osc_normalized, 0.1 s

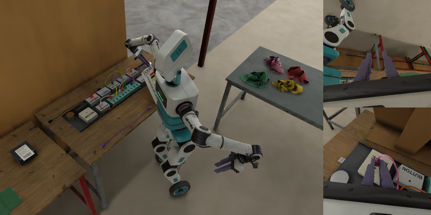R 10 -660 100, -56 44 -71, 61 79 0, 13. L -2 555 226, 50 -30 -81, 52 85 0, 31. Base. Camera 623 1131 1496, -28 -64 -72, -93 35 5

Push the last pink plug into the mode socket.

[-0.001, -0.001, -0.032, 0.000, 0.000, 0.000, 1.00, 0.000, 0.000, 0.000, 0.000, 0.000, 0.000, 0.52, 0.000, 0.000, 0.000]
